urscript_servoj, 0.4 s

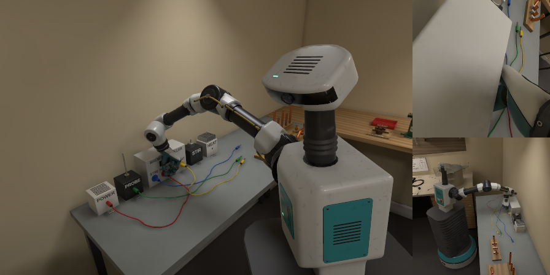R joints -44 129 61 -50 74 -53, 455 -547 48, 22 21 -95, -81 -50 -30, 6, tips 12 33 124, 26 54 126, 9 55 125, -10 43 56, -22 42 51. Torso joints 227. Base. Camera 297 465 661, -2 -92 -40, -100 4 -4
servoj([-0.7636, 2.2455, 1.0615, -0.8648, 1.2858, -0.9245])
rq_move(239)
set_thumb([0.012, 0.033, 0.124])
set_index([0.026, 0.054, 0.126])
set_middle([0.009, 0.055, 0.125])
set_ring([-0.010, 0.043, 0.056])
set_little([-0.022, 0.042, 0.051])
set_torso([0.227])
set_base([0.000, 0.000, 0.0000])

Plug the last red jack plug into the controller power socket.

servoj([-0.7567, 2.2446, 1.0657, -0.8677, 1.2967, -0.9282])
rq_move(255)
set_thumb([0.012, 0.032, 0.124])
set_index([0.026, 0.055, 0.126])
set_middle([0.008, 0.056, 0.125])
set_ring([-0.011, 0.043, 0.056])
set_little([-0.021, 0.041, 0.052])
set_base([0.000, 0.000, -0.0001])
